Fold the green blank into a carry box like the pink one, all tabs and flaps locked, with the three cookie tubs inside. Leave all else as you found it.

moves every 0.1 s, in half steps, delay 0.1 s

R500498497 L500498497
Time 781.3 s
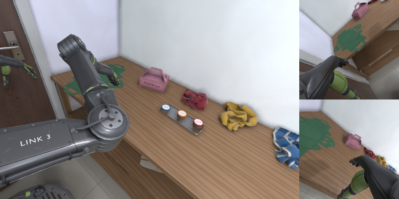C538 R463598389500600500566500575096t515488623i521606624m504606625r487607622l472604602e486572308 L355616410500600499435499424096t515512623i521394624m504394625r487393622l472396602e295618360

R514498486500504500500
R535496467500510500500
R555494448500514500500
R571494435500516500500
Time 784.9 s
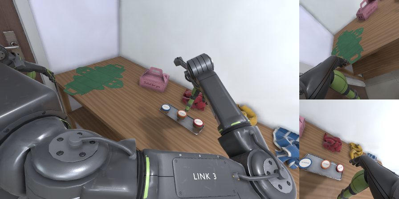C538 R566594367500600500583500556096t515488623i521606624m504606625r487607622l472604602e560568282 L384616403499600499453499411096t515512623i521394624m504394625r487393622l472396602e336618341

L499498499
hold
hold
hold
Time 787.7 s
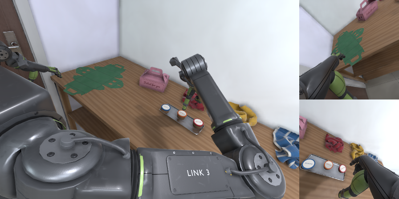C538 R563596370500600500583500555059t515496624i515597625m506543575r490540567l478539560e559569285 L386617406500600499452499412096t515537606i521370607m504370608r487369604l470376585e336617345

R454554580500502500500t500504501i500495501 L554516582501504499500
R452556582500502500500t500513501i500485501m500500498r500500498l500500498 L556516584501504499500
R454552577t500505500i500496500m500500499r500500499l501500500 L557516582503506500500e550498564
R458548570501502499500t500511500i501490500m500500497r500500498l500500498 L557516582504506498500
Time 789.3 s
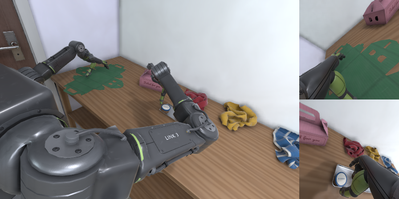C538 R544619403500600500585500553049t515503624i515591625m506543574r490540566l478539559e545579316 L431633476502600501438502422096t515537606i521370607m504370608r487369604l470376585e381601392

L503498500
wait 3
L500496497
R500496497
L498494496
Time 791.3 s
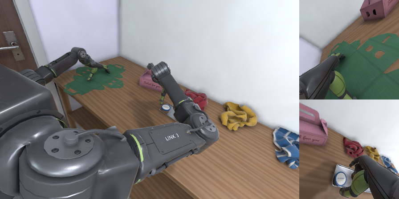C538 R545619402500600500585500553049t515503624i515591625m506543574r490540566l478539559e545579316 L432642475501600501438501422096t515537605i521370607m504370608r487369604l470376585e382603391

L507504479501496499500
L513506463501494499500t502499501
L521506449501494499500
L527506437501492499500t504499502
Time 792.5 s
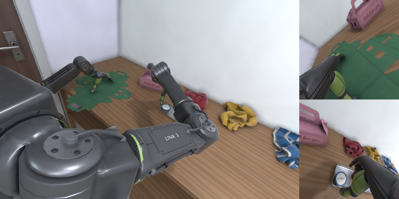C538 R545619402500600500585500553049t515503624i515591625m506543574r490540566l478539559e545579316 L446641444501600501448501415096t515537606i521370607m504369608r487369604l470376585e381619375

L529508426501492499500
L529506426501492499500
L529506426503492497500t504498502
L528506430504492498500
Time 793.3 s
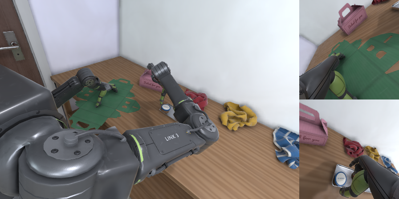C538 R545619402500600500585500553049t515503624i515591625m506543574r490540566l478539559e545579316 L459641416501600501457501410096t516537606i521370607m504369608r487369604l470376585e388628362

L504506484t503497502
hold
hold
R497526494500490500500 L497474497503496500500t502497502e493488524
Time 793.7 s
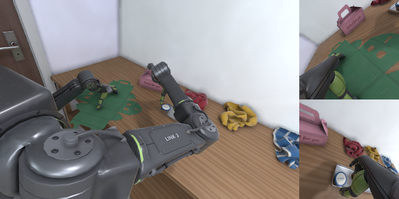C538 R545619402500600500585500553049t515503624i515591625m506543574r490540566l478539559e545579316 L460641412501600501458501409096t516537606i521370607m504369608r487369604l470376585e390629360

R497556492500482500500 L490442502503494500500e498478542
R500562494500488500500 L471426525503494500500t499500500e497474544
R500552497t500507500i500493500 L449426545501494499500t498502499e488474544
R499530499t500513500i500487500 L434434561t497502499
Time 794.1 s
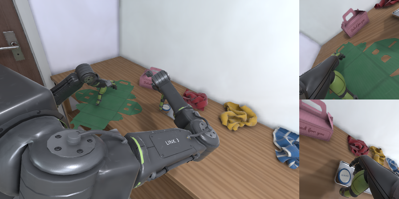C538 R545629401500600500580500560049t515503624i515591625m506543574r490540566l478539559e546583313 L458631415500600502461502408096t518534607i521370607m504370608r487369604l470376585e389625367

R496508499i500488500 L427446565500496500500
Rt500511500i500488500 L425450567500494500500
Rt500510500i500493500 L425450567500494500500
Rt500508500i500495500 L427450568
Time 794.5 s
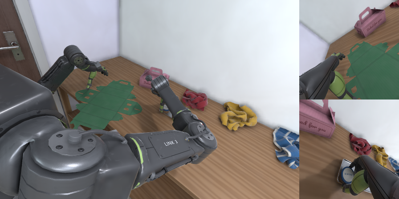C538 R545633401500600500580500560030t515515624i515577625m506543574r490540566l478539559e545585312 L442619429501600502464502407096t515536607i521370607m504370608r487369604l470376585e383619376

Rt500499500 L427450568500496500500
Rt500503499i501492499m500500498r500500498l501500498 L428450567500494500500
Rt501507499i502487498m500500497r500500497 L427450565500494503500
Rt501510498i501489498m500500497l501500497 L428452564501496501500
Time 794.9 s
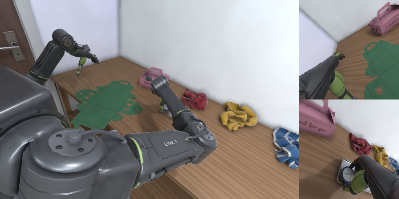C538 R544633401500600500580500560028t515516625i515575626m506543574r490540566l479539559e545585312 L426608444501600501468501405096t515536607i521370607m504370608r487369604l470376585e376611384

Rt501513498i501488498m500500497r500500497 L434454561500496500500
Rm500500497r500500497l501500497 L446462548500494500500
Rm500500497r500500497 L460472533
Rm500500497r500500497l500500498 L479484516
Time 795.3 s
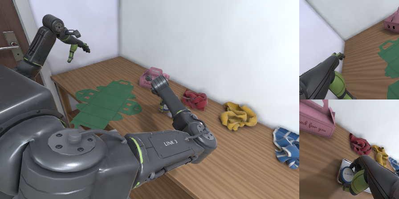C538 R544633401500600500580500560026t515517624i515574625m506543570r490540562l479539556e545585312 L412599457501600501471501404096t515536607i521370607m504370608r487369604l470376585e371602390

Rm501500497r500500497l500500498 L494492503501498501500
hold
Rm500500497r500501497l500501498
hold
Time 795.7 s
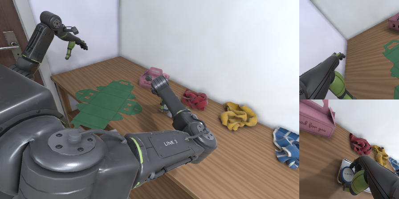C538 R544633401500600500580500560026t515517624i515574625m507543566r490540559l479539553e545585312 L409597460500600501472501404096t515536607i521370607m504370608r487369604l470376585e371600391

Lt500498502i499503503m500508503r500502501
Rm500501498r499501499l500501499 Lt503492508i497510509m500539507r499518507l500505505
Lt500484513i495517513m501572491r500565504l503537520
Lt500481513i495518512m502574467r502582477l507573507
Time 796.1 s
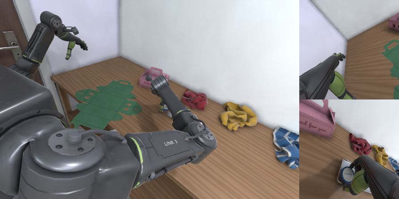C538 R544633401500600500580500560026t515517624i515574625m506543564r490541557l479540552e545585312 L409597460500600501472501404096t515534609i520373610m504381612r487374606l470377586e371600391

Rm500501499r500502499l500501500 Lt499484509i497516508m502548460r503567454l508577473
Ll506547456
Lt500495502l502514468
Li500501501l501501491
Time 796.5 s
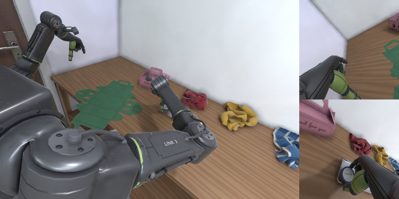C538 R544633401500600500580500560027t515517624i515574625m506545562r490543556l478542551e545585312 L409597460500600501472501404075t515514622i515393623m506456577r489459572l478460573e371600391

Ll501500498
Ll501500498
Ll500499497
R500492497 Lt500494502i500507502l500500497
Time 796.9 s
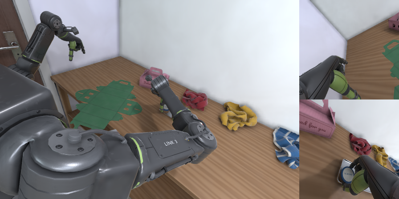C538 R544633401500600500580500560027t515517624i515574625m506545562r490543556l478542551e545585312 L409597460500600501472501404072t515512623i515394624m506456574r490460567l479461562e371600391

R500468497 Lt500488502i500511502
R492446500500498500500 Li500511501
R462448505500494500500 Lt500489499i500512496
R430462513500490500500 Lt500492495i500511491
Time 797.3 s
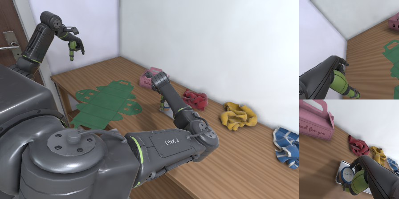C538 R544628401500600500580500560027t515517624i515574625m506545562r490543556l478542551e546582313 L409597460500600501472501404059t515504625i515403626m506457574r490460567l478461560e371600391

R408480518500482500500 Lt500491491i501514483
R399494519500474500500e473510535 Lt501488483i501511486
R396500519500470500500e470514535 Lt501489486i501510491
R397502521500470500500e467510538 Lt501489490i501508497
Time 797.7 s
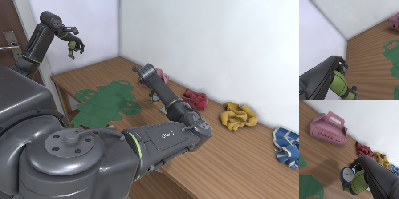C538 R525622405500600500571500570027t515517624i515574625m506545562r490543556l478542551e542582319 L409597460500600501472501404035t516490616i516422610m506457574r490460567l478461560e371600391

R399500519500470500500e465508536 Lt500491496
R399500519500470500500 Lt499498499r500500499
R397502518501470501500 Lt500498499i501505499m500500497r500500497l501500498
R399500519501470501500 Lt500499500i500500501m501500500r501500500l501500500
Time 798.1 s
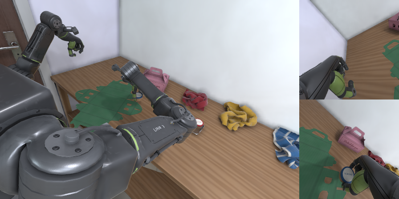C538 R502623410500600500553500585027t515517624i515574625m506545562r490543556l478542551e534584327 L409597460500600501472501404020t517478606i517430607m506457574r490460566l478461560e371600391

R399500519500472500500 Lt501497500i500499501m500500501
R399500519500472500500 Lr500500501l500500501
R400500518501470501500e446504537
R400500518501470501500e443506534
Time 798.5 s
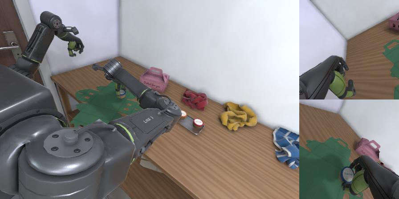C538 R482623414501600500535500594027t515517624i515574625m506545562r490543556l478542551e524583336 L409597460500600501472501404018t517477606i517430608m507457574r490460566l479461559e371600391

R400502518501474501500
R406506518501478501500e441488535
R431528512500488500500e457480528
R462546505500496500500e473484516
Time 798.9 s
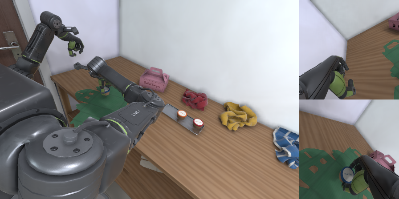C538 R457625419500600500513500599027t515517624i515574625m506545562r490543556l478542551e511583344 L409597460500600501472501404018t517476606i517430608m506456575r490460566l479461559e371600391

R487540502e486498506
R499526499t501508499i501491499
R501514496t500502500i500498500
Rt500499500i500501500
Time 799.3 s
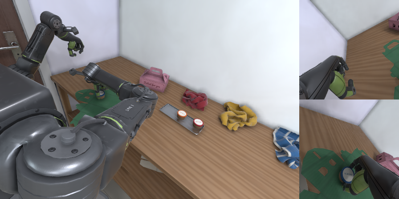C538 R452634421500600500511500599027t515517624i515574625m506545562r490543556l478542551e507581345 L409597460500600501472501404018t517476606i517430608m506456575r490460566l479461559e371600391

Rt500497500i500503500
Rt500495500i500506500m500500501
Rt500489500i500513500m500499505r500499502l500500503
Rt500492500i500510500m500499506r500498506l501498505
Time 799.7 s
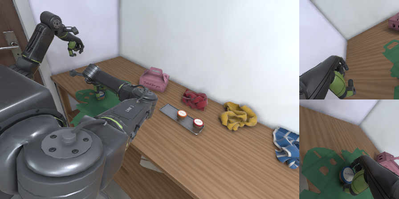C538 R451634420500600500511500599032t515514624i515577626m506545562r490543556l478542551e507582345 L409597460500600501472501404018t517476606i517430608m506456575r490460566l479461559e371600391

Rt500495500m500500506r500498504l500499503
Rm500500506r500498506l501498505
Ri500499500m500500505r500499505
Rm500499504
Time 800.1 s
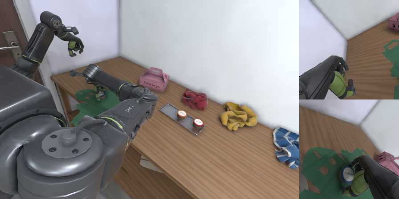C538 R452634420500600500511500599044t515507624i515587626m506544570r490541561l478540556e507582345 L409597460500600501472501404018t517476606i517430608m506456575r490460566l479461559e371600391

Rl500500502
Rm500500502r500500501
Rm500500501r500500501
hold
R500490497500502500500t500496500i500504500
R503464497500512500500e497468511
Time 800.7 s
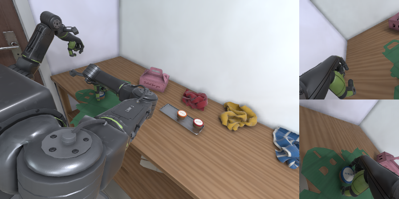C538 R452634420500600500511500599043t515506624i515586626m506544574r490540566l478539560e507582345 L409597460500600501472501404018t517476606i517430608m506456575r490460566l479461559e371600391

R514442494500522500500t500497500e505450513
R546446486500524500500
R580462477500524500500
R600478474500524500500
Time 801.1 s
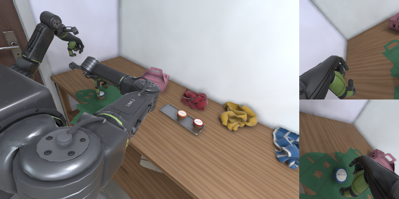C538 R454626420500600500522500598048t515503624i515590626m506543574r490540566l478539560e510574346 L409597460500600501472501404018t517476606i517430608m506456575r490460566l479461559e371600391

R604490472500524500500
R604494472500524500500
R601494472500524500500
R601494472499524499500e550504459
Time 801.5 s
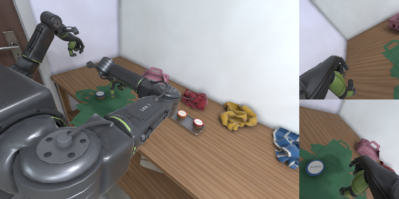C538 R476622415500600500540500592048t515503624i515590626m506543574r490540566l478539560e525572339 L409597460500600501472501404018t517476606i517430608m506456575r490460566l479461559e371600391

R603494474499526499500e549500458
R603496474500526500500e547496456
R603494471500524500500e544498454
R603494471500524500500
